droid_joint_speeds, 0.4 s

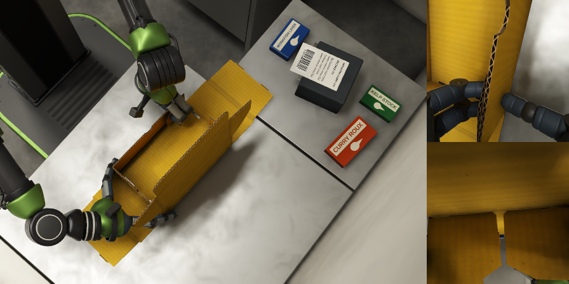R joints 14 5 63 73 -54 148, 519 -129 808, 0 83 -56, -100 0 0, 126, tips 0 -84 139, 12 86 139, -12 88 137. L joints -26 2 88 10 -105 29, 452 45 814, 37 0 -93, -93 -5 -37, 9, tips 0 12 127, 12 -15 129, -12 -13 130. Torso joints 721. Base. Camera 764 -189 2030, -16 19 -97, 76 65 1

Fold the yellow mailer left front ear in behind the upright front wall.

[0.00, 0.00, 0.00, 0.00, 0.00, 0.00, 0.00, 0.000, 0.000, 0.000, 0.000, 0.000, 0.000, 0.000, 0.000, 0.000, 0.15, -0.05, 0.37, 0.06, -0.28, 0.01, 0.70, 0.000, 0.043, 0.005, 0.000, -0.042, 0.004, 0.000, -0.036, 0.002, 0.000, 0.000, 0.000, 0.000]
